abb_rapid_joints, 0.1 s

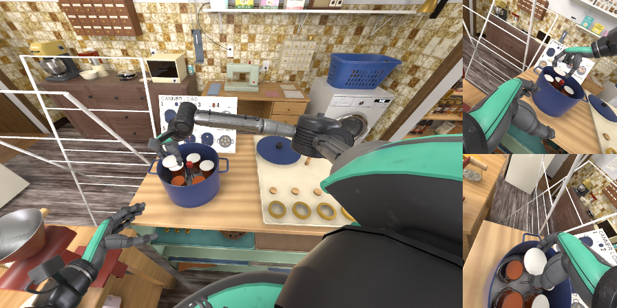R joints 67 40 -71 100 55 -63 29, 529 -68 200, 1 -1 -100, 86 51 1, 59, tips 15 9 124, 24 83 125, 6 83 125, -10 41 62, -22 39 56. L joints -25 25 -8 134 46 -39 43, 356 57 174, 13 -87 -47, -99 -14 -1, 90, tips 15 6 124, 21 -99 126, 4 -100 125, -12 -100 122, -28 -100 105. Torso joints 395. Base. Head -32 42. Camera 77 -43 599, 62 -39 -68, -52 -85 1
T_ROB_R: MoveAbsJ [66.7,40.1,-71.0,100.1,54.9,-62.7,28.6], vmax, fine, tool0;
T_ROB_R: g_MoveTo 58.6;
T_ROB_R: Set_thumb [15.1,9.4,124.4];
T_ROB_R: Set_index [24.2,83.2,125.4];
T_ROB_R: Set_middle [6.2,82.7,125.3];
T_ROB_R: Set_ring [-9.8,41.0,61.6];
T_ROB_R: Set_little [-21.7,39.4,56.4];
T_ROB_L: MoveAbsJ [-25.2,25.0,-8.2,134.2,46.1,-38.7,42.8], vmax, fine, tool0;
T_ROB_L: g_MoveTo 90.1;
T_ROB_L: Set_thumb [15.2,5.9,124.0];
T_ROB_L: Set_index [21.0,-99.0,125.6];
T_ROB_L: Set_middle [4.1,-99.5,125.3];
T_ROB_L: Set_ring [-12.4,-100.0,121.6];
T_ROB_L: Set_little [-28.0,-99.6,104.8];
Set_torso [394.6];
Set_base [0.0,0.0,0.0];
Set_head [-31.5,42.3];

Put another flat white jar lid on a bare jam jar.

T_ROB_R: MoveAbsJ [66.5,40.6,-72.8,100.4,54.0,-61.1,29.7], vmax, fine, tool0;
T_ROB_R: g_MoveTo 44.0;
T_ROB_R: Set_thumb [15.2,13.4,124.4];
T_ROB_R: Set_index [24.0,80.8,125.3];
T_ROB_R: Set_middle [6.3,82.1,125.1];
T_ROB_R: Set_ring [-9.8,41.1,61.4];
T_ROB_R: Set_little [-21.3,39.3,57.2];
T_ROB_L: MoveAbsJ [-25.2,25.0,-8.2,134.2,46.1,-38.7,42.7], vmax, fine, tool0;
T_ROB_L: Set_thumb [15.4,5.9,124.0];
T_ROB_L: Set_index [21.0,-99.2,125.6];
T_ROB_L: Set_middle [4.0,-99.7,125.2];
T_ROB_L: Set_ring [-12.5,-99.8,121.6];
T_ROB_L: Set_little [-28.1,-99.3,104.4];
